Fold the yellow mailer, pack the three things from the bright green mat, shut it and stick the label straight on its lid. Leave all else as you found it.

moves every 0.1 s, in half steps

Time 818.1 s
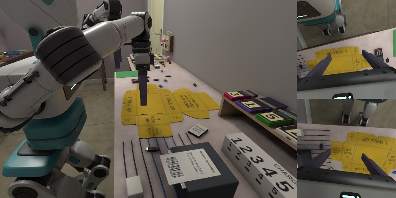C527 R492570389500600500490500600128e464516321 L459553453500600500490500600128e413502510

R500500500500500500460 L500500500500500500482
R519506497500500500460 L518508497499500502500
R552512493500500500460 L543522493499500504500
R577520490500502500500 L565534489500500506500
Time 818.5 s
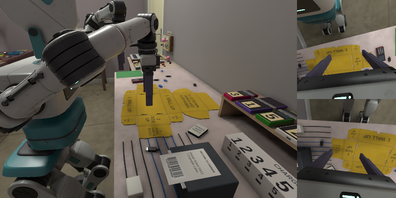C527 R500572388499600500491500600101e465517322 L465556452498600500490500600124e417503509

R592524488500502500460 L578540486500502508500
R596526489501500498460 L583544485500502506500e565508460
R598526490501502498460 L585544484498500506500e562512455
R590522489499502498460 L585542484498500506500e565520453
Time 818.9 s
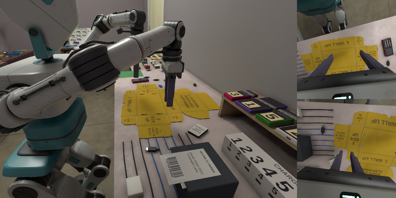C527 R521577385499600500492500600021e471524330 L484566448491600499491500600110e432505500

R577520490499500498469 L585544486500502506500e568526450
R552512493 L585544486500502506500e567532446
R522504496 L585542484498500506500e566538441
R504500499 L577538486498500506500e558542441
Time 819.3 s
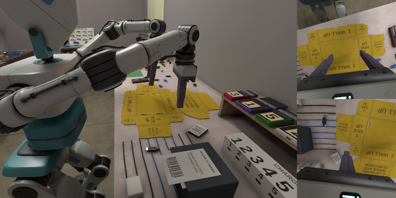C527 R530580384499600500492500600000e473527338 L502576445484599499492500600110e447513487

L563532488499500504500e548538445
L544522491499500502500
hold
hold
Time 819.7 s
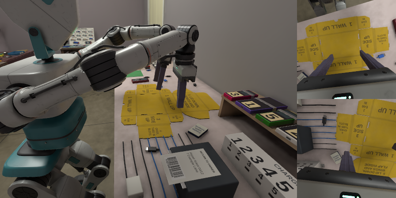C527 R530580384500600500492500600000e473527338 L510580443482598499492500600110e455519478

hold
L502500501
R502508501 L502506501
R502538501 L500530500
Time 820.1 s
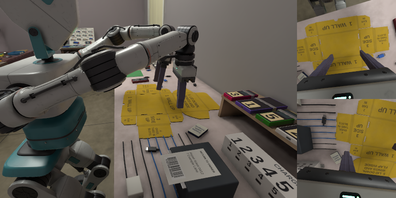C527 R530581384500600500492500600000e473527338 L510581444483598499492500600110e455519478

R502570501 L500554500
R502580501 L502572501
R502570501 L502576501e509524511
R500538500 L502562501
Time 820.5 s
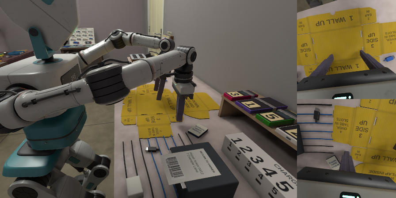C527 R530597384500600500492500600000e475534334 L510596444482598499492500600110e457524481

R501510498 L500544500
R500500500 L500534500
L500528500
L500526500
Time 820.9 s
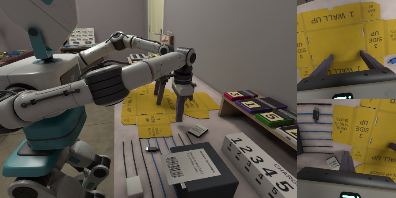C527 R530597384500600500492500600000e475535334 L510601444483599499492500600110e458527483

L500536500
hold
L500536500
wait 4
R506502500
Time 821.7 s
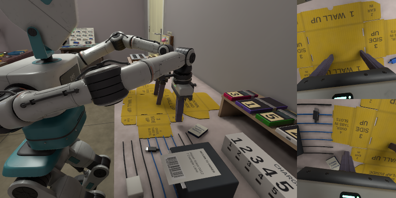C527 R530597384500600500492500600000e475535334 L510601444484599499492500600110e457527483

R510504501
hold
hold
hold
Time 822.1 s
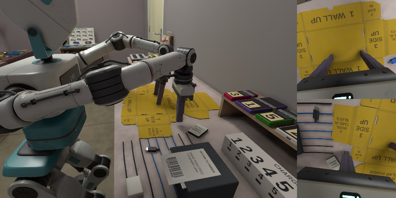C527 R531597384500600500492500600000e475535334 L510601444484599499492500600110e457527483

R503522503 L500540500
R504538507 L500542500
R505534512
R502520515
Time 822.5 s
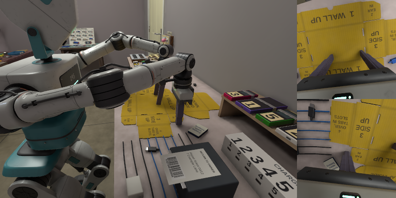C527 R531602385500600500492500600000e476537335 L510601444484599499492500600110e457527483

R503510518
R502504521
R503488519e496486515
R503470519
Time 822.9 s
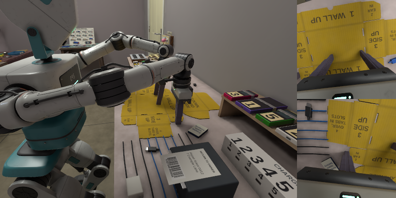C527 R530602387500600499492501600000e476537337 L510601444484599499492500600110e457527483

R501460525
R502462532
R500466537506500500500
R500472544510500501500
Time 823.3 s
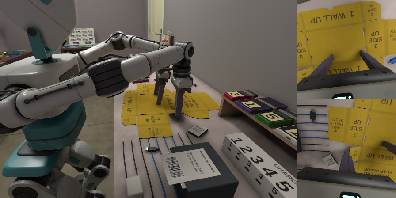C527 R530592391501600499493501600000e475533342 L510601444484599499492500600110e457527483

R501480548514498502500
R501488550514498502500
R501494548514500502500
R502496544514500502500
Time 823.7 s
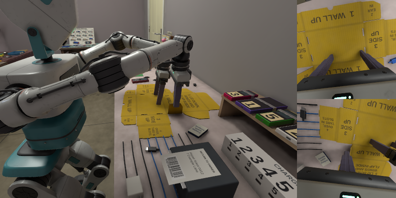C527 R529587401500600509492491599000e475532346 L510601444484599499492500600110e457527483

R502512538516500502500
R502528530518500503500
R503534528520500501500
R503532534522500502500
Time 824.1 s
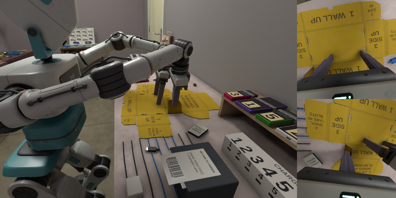C527 R529591408499598522492478597000e476536342 L510601444484599499492500600110e457527483

R503534534522500504500
R502536532520500503500
R502536532514500502500
R502532530508500500500
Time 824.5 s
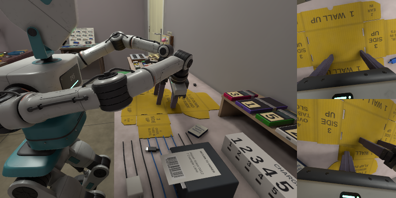C527 R528598415498593536493464593000e477542338 L510601444484599499492500600110e457527483

R503520519
R504510507
R505506504501500502500
hold
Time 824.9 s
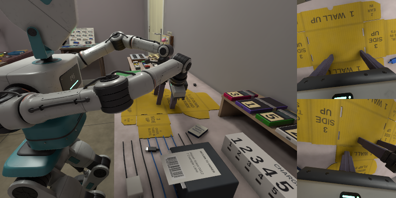C527 R528600417498593537493463592000e478543339 L510601444484599499492500600110e457527483

hold
R501474504500502500500
R495448509498506501500
R480452505495516503500
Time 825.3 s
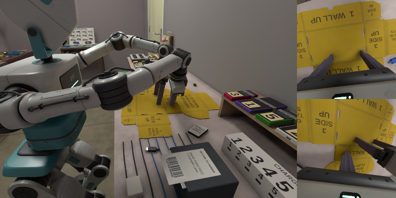C527 R527593418498593537495463593000e477540340 L510601444484599499492500600110e457527483

R466472501494528507500e488460474
R459486497494534507500
R454492500494534507500
R452500499493534509500
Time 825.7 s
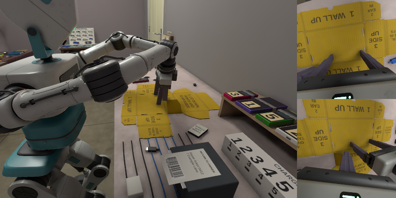C527 R517588418503594533518467593000e475532334 L510601444484599499492500600110e458527483

R452504501493534509500
R449508505493534509500
R446512506492534508500
R446514506492534508500
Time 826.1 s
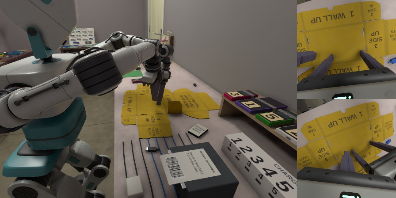C527 R505589418506596526544474586000e472526332 L510601444484599499492500600110e457527483

R446512508493534509500
R446512508493534509500e486470513
R444514507493534509500e485468517
R446514508493534509500e485472519
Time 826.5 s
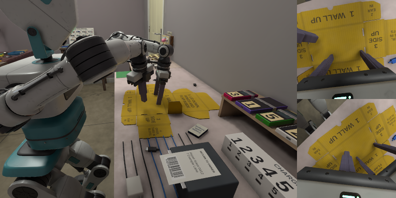C527 R491591420507598519566481573000e469519334 L510601444484599499492500600110e458527483

R446512508493534509500
R446512508492534506500
R446512506492532506500
R446512506493532509500
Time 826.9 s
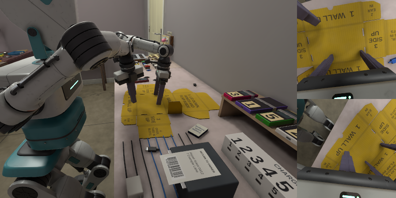C527 R478593421507599512583488554000e466514340 L510601444484599499492500600110e457527483

R446512508493534509500
R446512508493534509500
R446514508493534509500
R453516506494534507500
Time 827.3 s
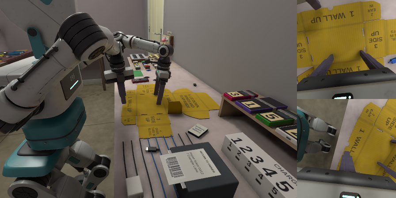C527 R465595423504600505595495530000e462510346 L510601444484599499492500600110e457527483

R462522504494532507500e485486531
R482532503494528507500e492496529
R501536504496522505500
R506524502497512503500
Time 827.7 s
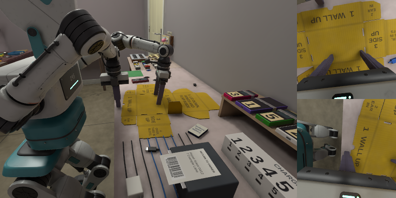C527 R459601423501600500600499509000e461508352 L510601444484599499492500600110e457527483

hold
hold
R506504502
hold
R512506501 L492542500
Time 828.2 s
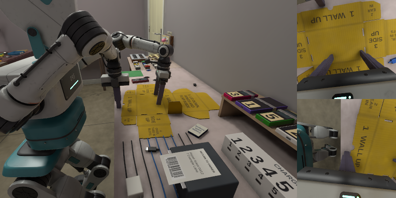C527 R459602423501600500600499508000e461509353 L510601444484599499492500600110e457527483

R518510501 L486542498
R522508502 L484542500
R531504502
R526488503
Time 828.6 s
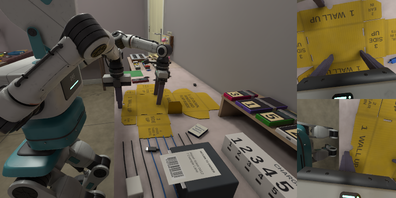C527 R461603423499600500600501508000e462510353 L510601444487599499492500600110e457526484

R530470504
R536458504
R542456505
R548460505
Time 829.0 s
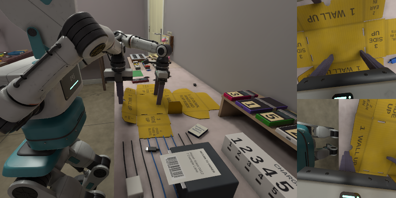C527 R463595423497600499600503508000e461509352 L510601444488599499492500600110e456526485

R555466505503502490500
R561474506502502486500
R562482507503500482500
R562492507503500482500
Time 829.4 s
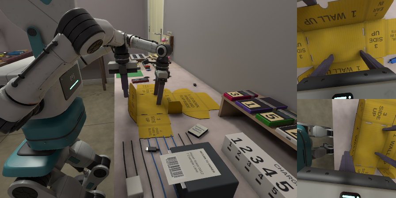C527 R472587424503600500600497508000e460507351 L510601444488599499492500600110e456526485

R559496506502500484500
R553500504502500484500e491490504
R548508505501500482500e490488506
R545518504502500478500 L488542499
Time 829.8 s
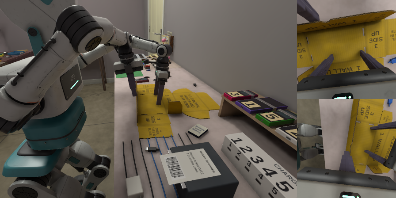C527 R482586425515599501599485508000e459506352 L510601444487599499492500600110e456526485

R541528503503500474500 L492542500
R541532503501500473500 L496542501
R539536502501500475500 L500542500
R536540504502500476500
